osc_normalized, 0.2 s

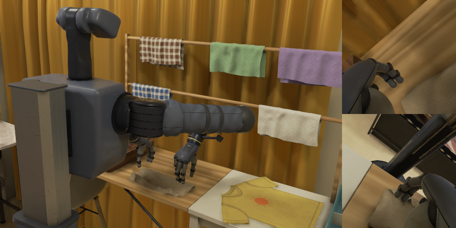R 423 -204 57, 0 2 -100, -98 19 0, 53, tips 15 13 124, 23 81 125, 6 81 125, -10 40 66, -22 39 60. L 460 18 58, 0 0 -100, -99 13 0, 56, tips 15 -11 124, 23 -82 125, 6 -83 125, -10 -40 66, -21 -39 60. Base. Camera -715 -689 680, 86 43 -28, 46 -89 4

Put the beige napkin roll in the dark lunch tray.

[0.014, 0.007, -0.019, -0.023, 0.003, 0.078, -0.12, 0.000, 0.000, 0.000, 0.000, 0.000, 0.000, 0.000, 0.000, 0.000, 0.000, 0.000, 0.000, 0.000, 0.000, 0.000, 0.003, -0.008, -0.022, -0.001, 0.006, 0.010, -0.17, 0.000, 0.000, 0.000, 0.000, 0.000, 0.000, 0.000, 0.000, 0.000, 0.000, 0.000, 0.000, 0.000, 0.000, 0.000, 0.000, 0.000, 0.000]
